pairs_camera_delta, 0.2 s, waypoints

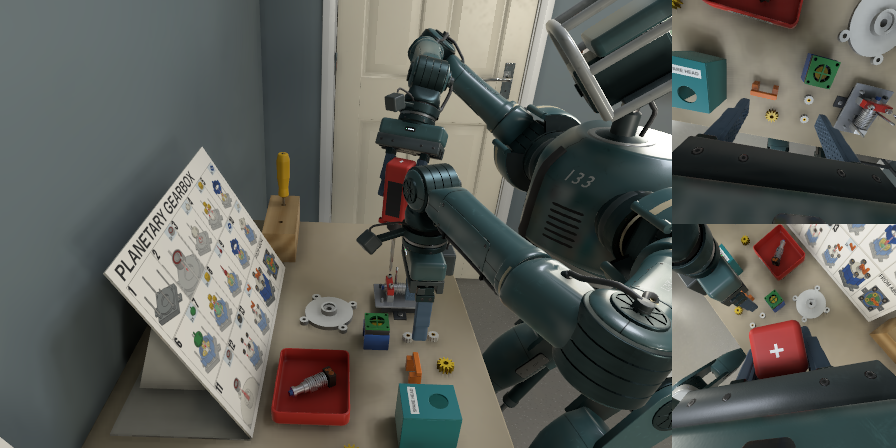R 106 -54 853, -26 97 0, -89 -24 38, 42. L 123 135 765, -3 89 46, 2 -46 89, 88. Base. Camera 576, 3 -88 -47

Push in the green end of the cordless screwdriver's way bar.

R: position x=+0 y=+2 z=+3 grip=-10 | L: position x=+0 y=+0 z=+0
